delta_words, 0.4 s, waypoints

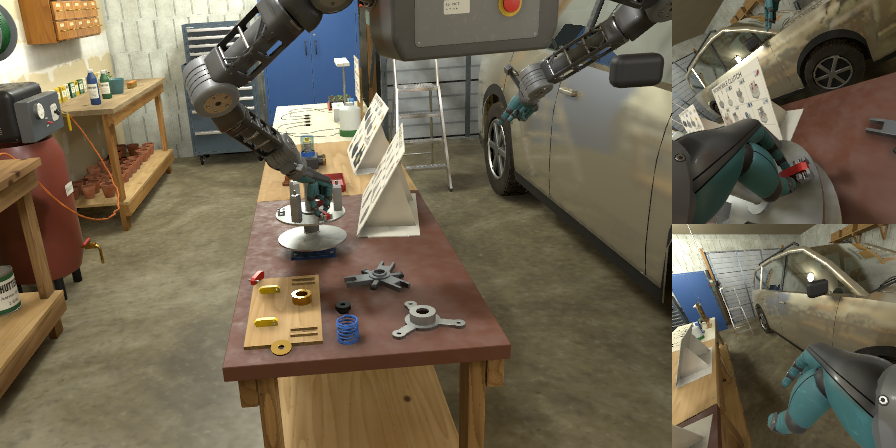R 489 385 1874, -48 74 46, 69 0 72, 26, tips 15 18 125, 15 76 126, 6 43 74, -10 41 66. L -75 564 1657, 2 100 4, -75 4 -66, 3, tips 16 -33 124, 17 -57 126, 7 -45 62, -10 -43 56. Base. Camera 704, -2 34 94, 100 6 0

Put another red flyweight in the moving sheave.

R right 0 close 1t500499500i500500500m500500499r500500500 L right 0 open 10t500506500i499491500m500501506r500503507 B500500500
